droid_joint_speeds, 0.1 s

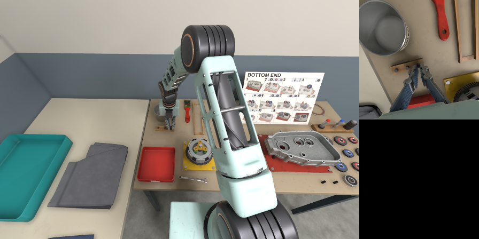R joints -16 52 8 93 -11 35 30, 527 197 45, 0 0 -100, 0 -100 0, 9. Torso joints 402. Base. Camera -4 137 753, 63 1 -77, 2 -100 0

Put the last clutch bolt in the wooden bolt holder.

[-0.01, 0.05, -0.01, -0.01, 0.00, -0.04, 0.01, 1.00, 0.000, 0.000, 0.000, 0.00]
